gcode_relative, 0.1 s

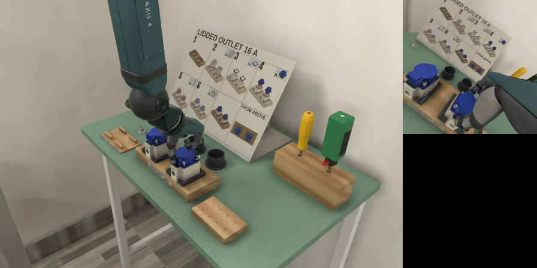R 283 -455 95, 15 3 -99, 21 -98 0, 33, tips 15 12 125, 16 76 126, 6 44 69. Base. Camera -371 -174 608, 75 -38 -54, -44 -90 1

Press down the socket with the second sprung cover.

G91 G1 X0.0 Y0.0 Z0.0 A0.0 B0.0 C0.0 S18.1
